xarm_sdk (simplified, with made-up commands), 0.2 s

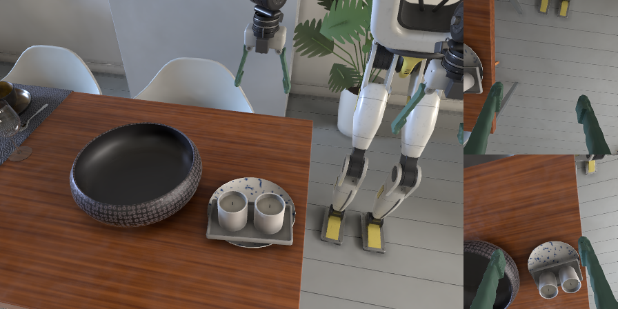R 365 -458 291, 0 0 -100, 0 100 0, 124. L 510 -55 318, 0 0 -100, 0 100 0, 124. Camera 1215 -320 827, -71 -19 -68, -25 97 -1
right.set_servo_cartesian([365.2, -458.3, 291.3, 180.0, 0.0, 180.0])
right.set_gripper_position(850)
left.set_servo_cartesian([509.6, -55.0, 318.1, -180.0, 0.0, -180.0])
left.set_gripper_position(850)

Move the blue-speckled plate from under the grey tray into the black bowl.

pass
